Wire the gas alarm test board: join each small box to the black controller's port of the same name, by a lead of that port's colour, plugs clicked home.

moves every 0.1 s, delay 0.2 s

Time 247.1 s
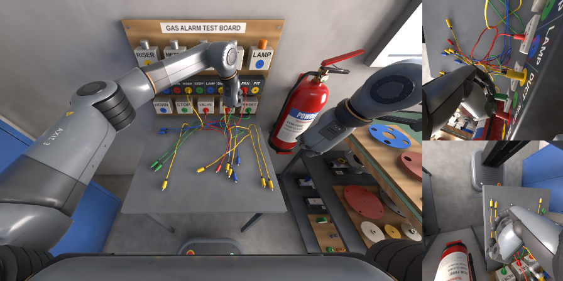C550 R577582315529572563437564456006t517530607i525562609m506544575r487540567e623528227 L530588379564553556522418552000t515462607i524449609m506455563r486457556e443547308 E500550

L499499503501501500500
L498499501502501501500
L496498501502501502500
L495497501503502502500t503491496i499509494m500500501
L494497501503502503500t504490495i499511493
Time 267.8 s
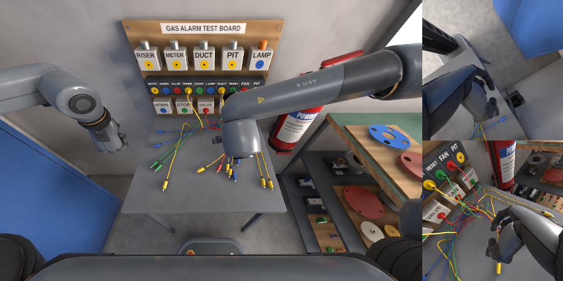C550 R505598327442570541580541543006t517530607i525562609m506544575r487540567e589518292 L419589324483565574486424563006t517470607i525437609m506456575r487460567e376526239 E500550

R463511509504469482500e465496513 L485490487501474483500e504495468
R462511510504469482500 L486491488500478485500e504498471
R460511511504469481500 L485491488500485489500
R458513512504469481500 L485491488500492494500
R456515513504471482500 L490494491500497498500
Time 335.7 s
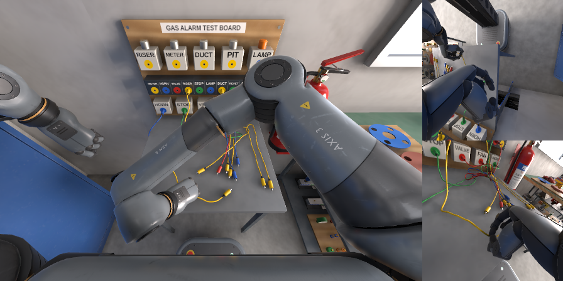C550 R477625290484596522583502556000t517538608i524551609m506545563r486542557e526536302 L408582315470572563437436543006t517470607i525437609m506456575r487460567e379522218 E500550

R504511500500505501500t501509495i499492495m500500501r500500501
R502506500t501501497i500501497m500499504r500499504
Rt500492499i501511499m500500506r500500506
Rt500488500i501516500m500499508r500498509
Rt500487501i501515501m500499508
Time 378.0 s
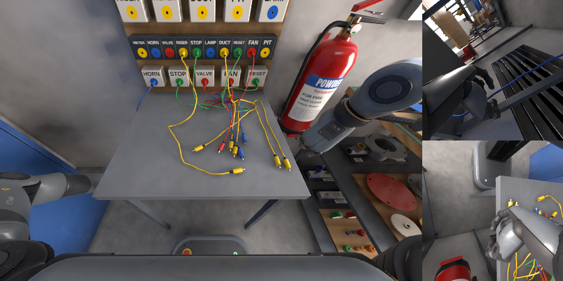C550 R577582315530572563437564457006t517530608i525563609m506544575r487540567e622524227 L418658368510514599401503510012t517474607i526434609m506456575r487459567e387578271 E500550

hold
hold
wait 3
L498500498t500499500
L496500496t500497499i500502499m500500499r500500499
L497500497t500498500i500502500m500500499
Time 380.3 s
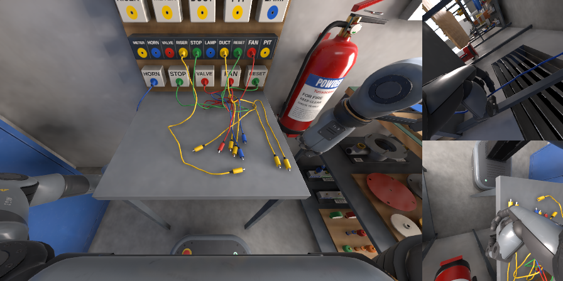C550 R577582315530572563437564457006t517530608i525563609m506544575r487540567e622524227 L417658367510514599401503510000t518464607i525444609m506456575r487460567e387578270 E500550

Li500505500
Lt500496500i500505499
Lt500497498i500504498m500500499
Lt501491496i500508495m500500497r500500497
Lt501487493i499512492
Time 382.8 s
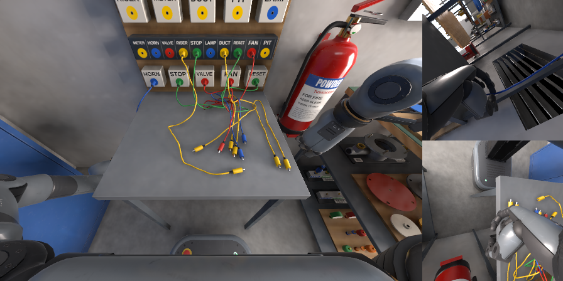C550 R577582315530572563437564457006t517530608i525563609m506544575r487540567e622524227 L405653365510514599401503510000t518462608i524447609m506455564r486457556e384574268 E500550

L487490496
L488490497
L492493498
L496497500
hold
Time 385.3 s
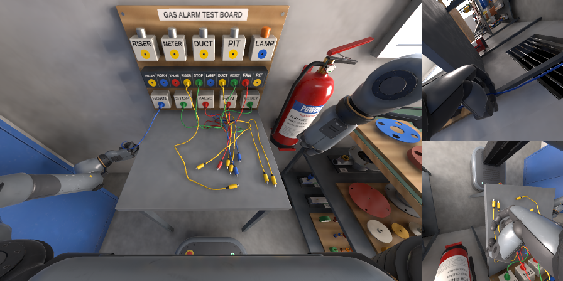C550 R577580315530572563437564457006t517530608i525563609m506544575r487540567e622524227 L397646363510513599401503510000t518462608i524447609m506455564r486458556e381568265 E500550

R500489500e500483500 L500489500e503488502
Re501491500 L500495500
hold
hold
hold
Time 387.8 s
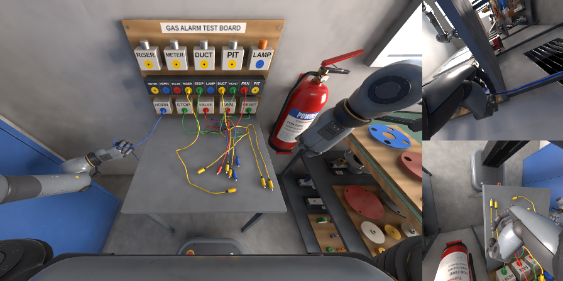C550 R577582315530572563437564457006t517530608i525563609m506544575r487540567e622524227 L397633355521518596404520518000t518462608i524447609m506455564r486458556e376558259 E500550

L499474487498504494500
L499472486498504493500
L500472485498504493500
L501471485498504494500
L501470485498504494500
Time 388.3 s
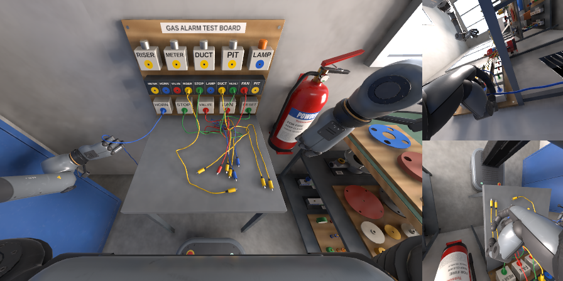C550 R577582315530572563437564457006t517530608i525563609m506544575r487540567e622524227 L397618347530519593408532524000t518462608i524447609m506455564r486457556e374549252 E500550

L501470484498504494500
L502470484498504494500
L502469484497504494500
L502468484497504494500
L503467485498504494500
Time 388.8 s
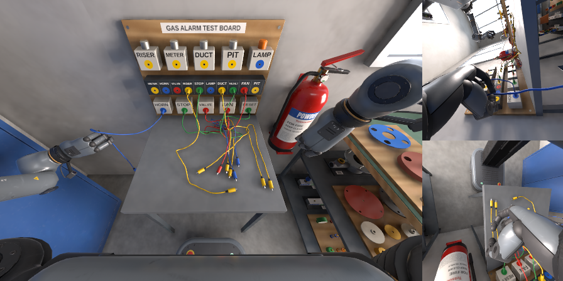C550 R577582315530572563437564457006t517530608i525563609m506544575r487540567e622524227 L398601338539519590414543528000t518462608i524447609m506455564r486457556e373539243 E500550

L503467487498504493500
L504466489498504493500
L505465491498503494500
L506464493497503496500
L507464494496504499500
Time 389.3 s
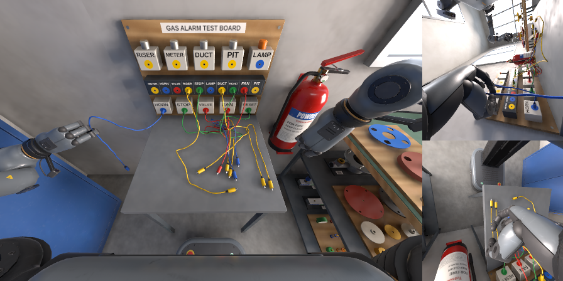C550 R577582315530572563437564457006t517530608i525563609m506544575r487540567e622524227 L400582331547518586422554531000t518462608i524447609m506455564r486457556e375530233 E500550

L507465495495504501500e506488480
L508464495494504503500e506490479
L509465496494503504500
L511468498494503504500
L514471500493504504500
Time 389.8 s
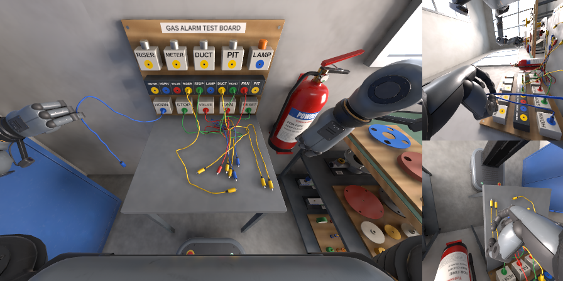C550 R577582315530572563437564457006t517530608i525563609m506544575r487540567e622524227 L405563328552528581422555530000t518462608i524447609m506455564r486458556e378523222 E500550

L518473501493504504500
L522477503494503504500
L525481504494503504500
L528485506494503504500
L529488507494504504500
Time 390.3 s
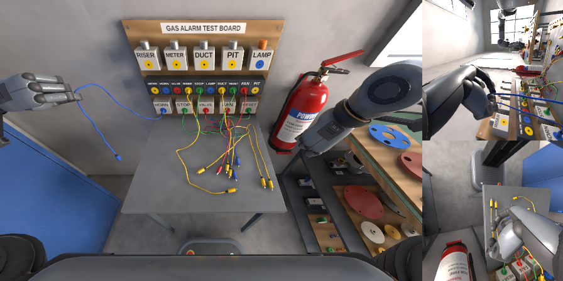C550 R577582315530572563437564457006t517530608i525563609m506544575r487540567e622524227 L416550329554543573420552529000t518462608i524447609m506455564r486458556e380521219 E500550

L530490507493504505500
L530492508493503505500
L529494508494503504500
L528497507494503504500
L527499508494503504500
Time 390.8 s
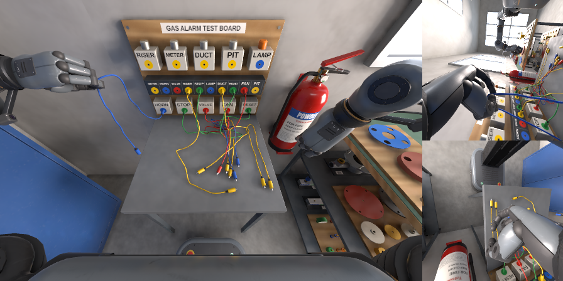C550 R577582315530572563437564457006t517530608i525563609m506544575r487540567e622524227 L432546332554556563417548527000t518462608i524447609m506455564r486457556e378522226 E500550

L526500508494503504500
L526500507493503504500
L525500507493504504500
L523501507494504504500
L522501507494503505500
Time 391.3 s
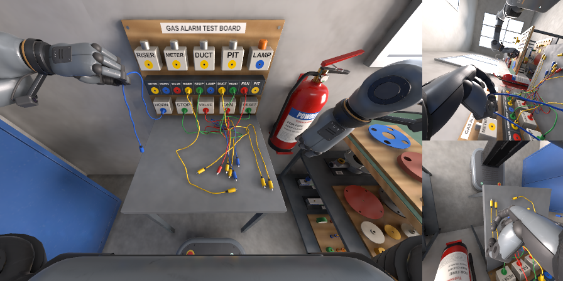C550 R577582315530572563437564457006t517530608i525563609m506544575r487540567e622524227 L447546336552568552415545527000t518462608i524447609m506455564r486458556e376527238 E500550

L521501506493503505500
L519500505494503504500
L511500503
L503500501499500501500
R500499499 L499500499
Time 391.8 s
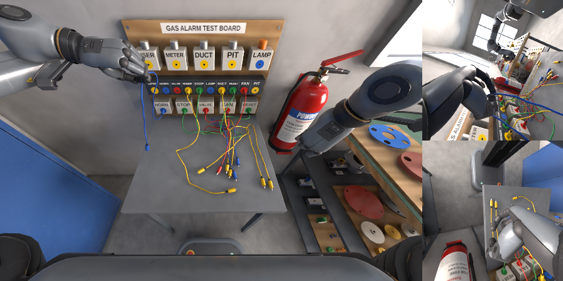C550 R577582315530572563437564457006t517530608i525563609m506544575r487540567e622524227 L457547338550576542413542527000t518462608i524447609m506455564r486458556e376532251 E500550

hold
hold
hold
hold
hold
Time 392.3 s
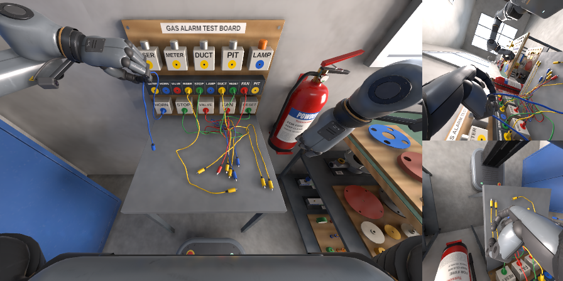C550 R577582315530572563437564457006t517530608i525563609m506544575r487540567e622524227 L457547338549577542413541527000t518462608i524447609m506455564r486458556e376532251 E500550

hold
hold
hold
hold
hold
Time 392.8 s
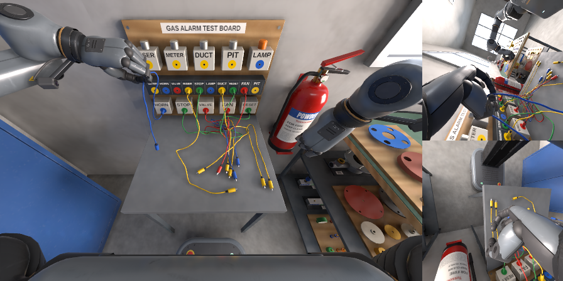C550 R577582315530572563437564457006t517530608i525563609m506544575r487540567e622524227 L457547338549577542413541527000t518462608i524447609m506455564r486457556e376532251 E500550

hold
hold
hold
hold
hold
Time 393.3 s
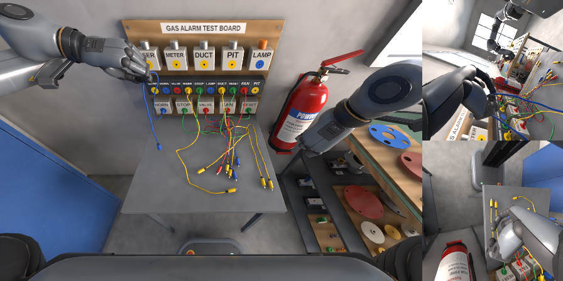C550 R577582315530572563437564457006t517530608i525563609m506544575r487540567e622524227 L457547338549577542413541527000t518462608i524447609m506455564r486458556e376532251 E500550

hold
hold
hold
hold
hold
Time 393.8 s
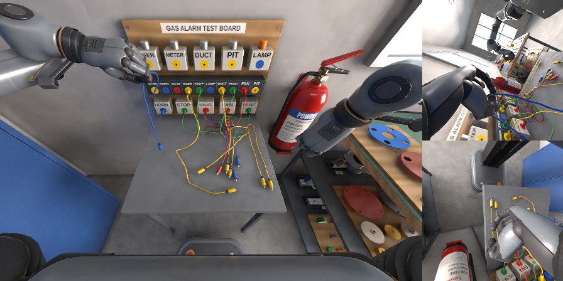C550 R577582315530572563437564457006t517530608i525563609m506544575r487540567e622524227 L457547338549577542413541527000t518462608i524447609m506455564r486457556e376532251 E500550

hold
hold
hold
hold
hold
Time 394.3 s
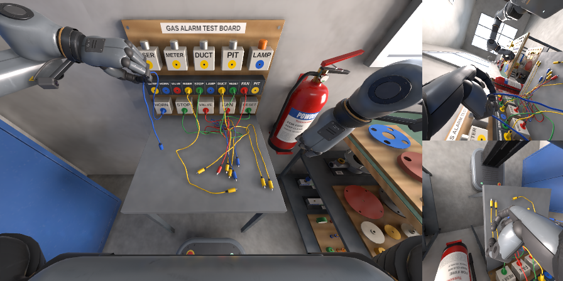C550 R577582315530572563437564457006t517530608i525563609m506544575r487540567e622524227 L457547338549577542413541527000t518462608i524447609m506455564r486458556e376532251 E500550

L509500501
L518500503
L523500505
L524500505
L525500505
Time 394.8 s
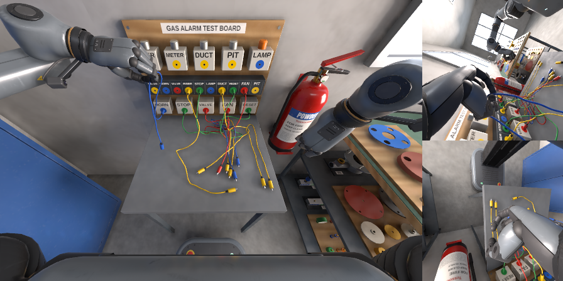C550 R577582315530572563437564457006t517530608i525563609m506544575r487540567e622524227 L463547340549577541413541527000t518462608i524447609m506455564r486458556e377533255 E500550

L526501505
L528502505e507500518
L529503505
L529505505
L527507505500500500500
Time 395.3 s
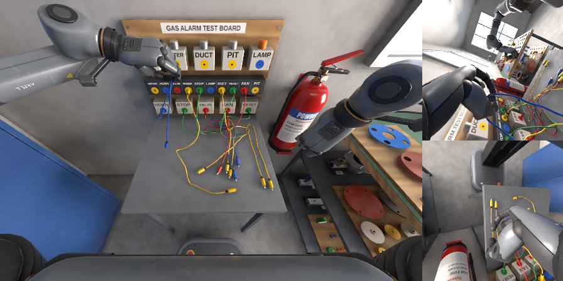C550 R577582315530572563437564457006t517530608i525563609m506544575r487540567e622524227 L478548342549577541413541527000t518462608i524447609m506455564r486458556e380534265 E500550

L525509504
L523511503
L520512502
L516514502
L511516501
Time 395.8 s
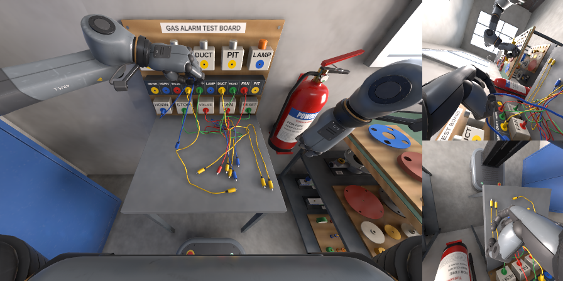C550 R577582315530572563437564457006t517530608i525563609m506544575r487540567e622524227 L491553345549577541413542527000t518462608i524447609m506455564r486457556e385537275 E500550

L507517500
L499517495500500501500
L492518490499500502500
L488518487498500502500
L486519485498500502500
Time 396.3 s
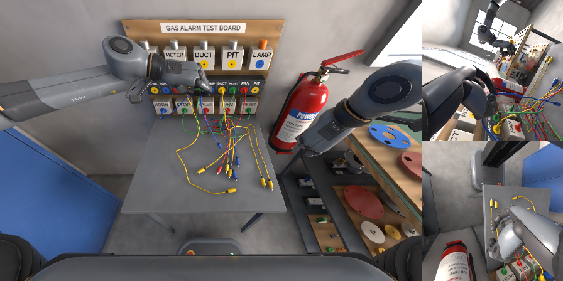C550 R577582315530572563437564457006t517530608i525563609m506544575r487540567e622524227 L493562343548578541412540526000t518462608i524447609m506455564r486458556e385540275 E500550

L484520484498501502500
L483521483498501502500
L482520482498500502500
L480522480498500502500
L478523479498500502500
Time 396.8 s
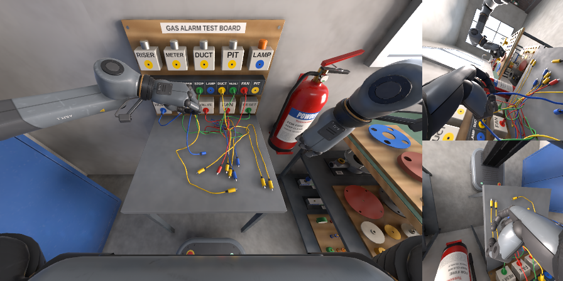C550 R577582315530572563437564457006t517530608i525563609m506544575r487540567e622524227 L484574334545581538411538525000t518462608i524447609m506455564r486457556e379541265 E500550

L478524479498500502500
L478525478498500502500
L478526478498500503500
L478527479498500503500
L478528479498501502500
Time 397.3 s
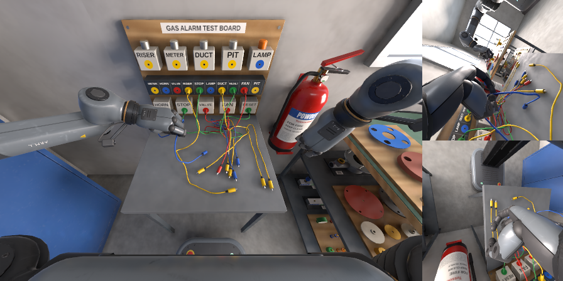C550 R577582315530572563437564457006t517530608i525563609m506544575r487540567e622524227 L472588322542584535409535524000t518462608i524447609m506455564r486458556e375538250 E500550

L478527479497501502500
L478527479497500502500
L478527479498500502500
L479526479498500502500
L480525480498500503500
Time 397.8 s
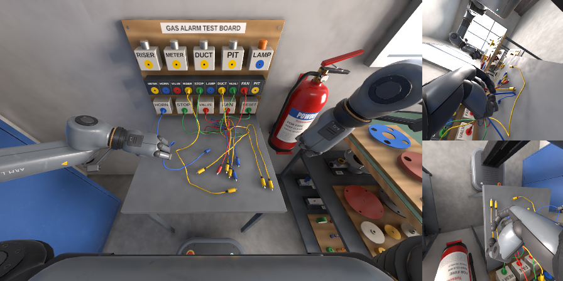C550 R577582315530572563437564457006t517530608i525563609m506544575r487540567e622524227 L460603311539587532408533523000t518462608i524447609m506455564r486458556e374533239 E500550

L481524481498500503500
L482523481498500502500
L483521482498500502500
L484520484498500503500
L485520486498500503500
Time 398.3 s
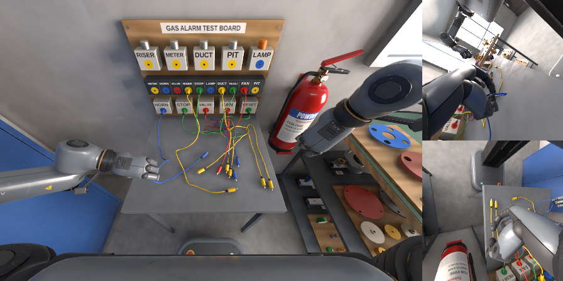C550 R577582315530572563437564457006t517530608i525563609m506544575r487540567e622524227 L449616300535589529407530521000t518462608i524447609m506455564r486457556e375529234 E500550

L488519488498501502500
L490518489498501502500i499511493
L494511494t501494496i500505495m500501502r500501502
L498503498t500504499i501495499m500500506r500502506
Lt499512502i501487500m500501510r500501507
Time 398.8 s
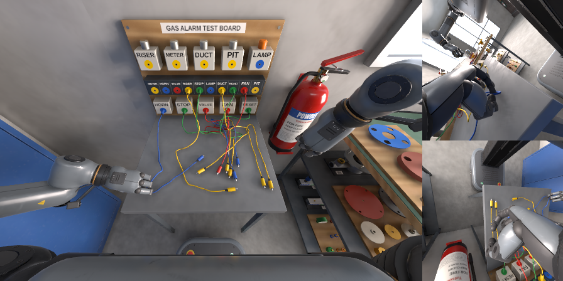C550 R577582315530572563437564457006t517530608i525563609m506544575r487540567e622524227 L443626294532591526406527521000t518462607i524447609m506455564r486458557e375530234 E500550

Lt500513501i501486501m500500509r500500507
Lr500500505
L500500500t500504499i500496500m500500502
Lr500501502
Lt500499500
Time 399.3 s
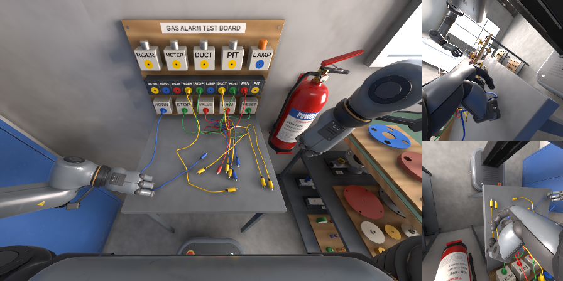C550 R577582315530572563437564457006t517530608i525563609m506544575r487540567e622524227 L443626294532591526406527521013t517475607i526433609m506456575r487459566e375530234 E500550

hold
hold
hold
L500492500t500499500i500502500
L500484501500501500500i500501500
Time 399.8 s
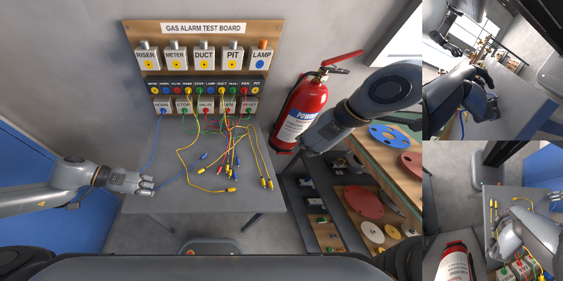C550 R577582315530572563437564457006t517530608i525563609m506544575r487540567e622524227 L443626294532591526406527521013t517474607i526433609m506456575r487460567e375530234 E500550

L502479502504508499500t501496499i500504499m500500499r500500499
L504477503509517497500t500496500i500503500m500500501r500499500
L507480507512525497500t500497499i500503499m500500499r500500499
L510484510514530496500t500501501i500501501m500500501r500500501
L512488512516533496500t500501500i500501500r500501500
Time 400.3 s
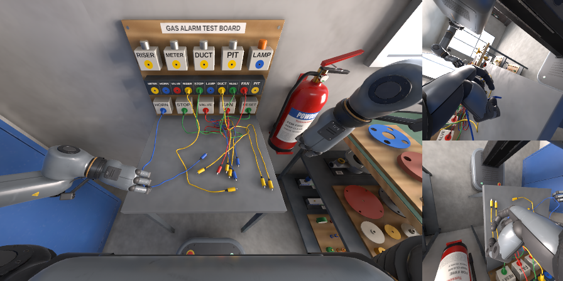C550 R577582315530572563437564457006t517530608i525563609m506544575r487540567e622524227 L445615296541587528415525545007t518470607i525437608m506456575r487459566e375528234 E500550

L513491512516533498500t500496498i499505498m500500498r500500498
L514493512516533499500t500500499i500501500m500500499r500499500e499525532
L515495513516533499500t500496499i499504499m500500498r500500499e502523535
L515496514516534500500t500501502i500497502m500500501r500500501e505522537
L515498513516533501500i500498501e508520536
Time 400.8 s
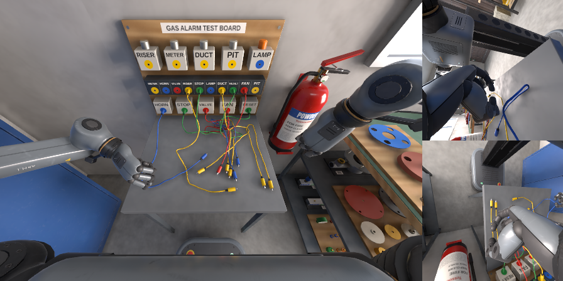C550 R577582315530572563437564457006t517530608i525563609m506544575r487540567e622524227 L453609302561577521461506592004t518469606i525440608m506456573r487459566e374541249 E500550

L515498513516533502500r500500501e510516536
L515498513516533503500t500501500m500500501e514511537
L515499513516533505500
L516500512516533506500
L516500512516532507500
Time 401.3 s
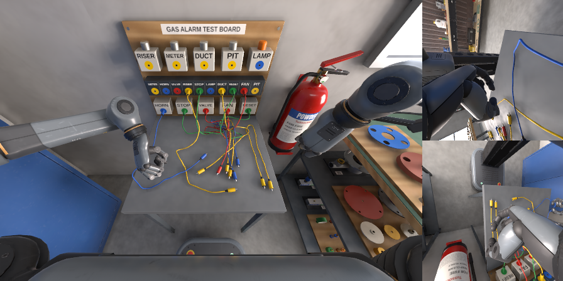C550 R577583315530572563437564457006t517530608i525563609m506544575r487540567e622524227 L462609308565576503525475594006t517470608i525438609m506456575r487460567e381550270 E500550

L516501512517532508500
L517501512517531509500
L517501511517531510500
L518502511518530511500
L518504511519529512500
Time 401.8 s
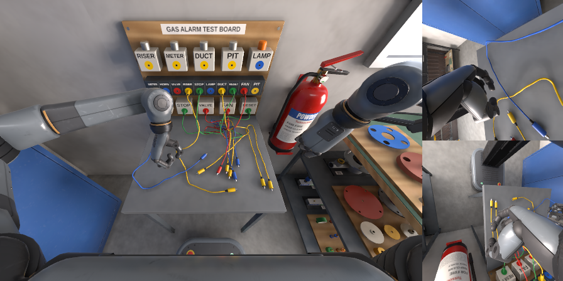C550 R577583315530572563437564457006t517530608i525563609m506544575r487540567e622524227 L470610315551586493576459550006t517470608i525438609m506456575r487460567e393550286 E500550

L518505511519528514500
L518506510520528515500
L517508510520526514500
L517510509519524514500e531489517
L515511507518519513500e535483516
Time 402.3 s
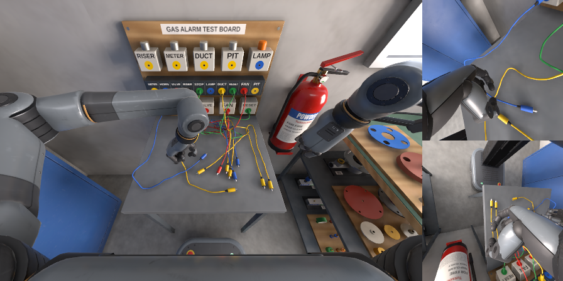C550 R577583315530572563437564457006t517530608i525563609m506544575r487540567e622524227 L479614321526596506596475488006t517470608i525438609m506456575r487460567e408546298 E500550

L512512506516516511500e533486513
L509515505511511507500
L505518503505506504500
R499500500 L502512502
hold
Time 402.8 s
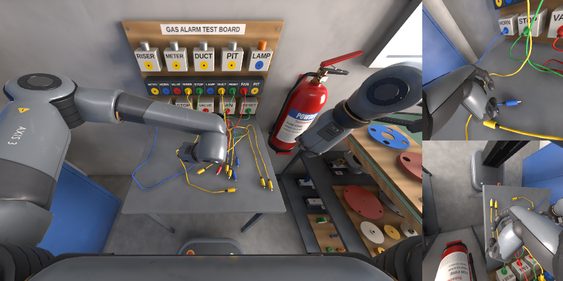C550 R577583315530572563437564457006t517530608i525563609m506544575r487540567e622524227 L485622325513596524592498460006t517470608i525438609m506456575r487460567e423543305 E500550

hold
hold
hold
L503504500500498500500
L506508500501496500500
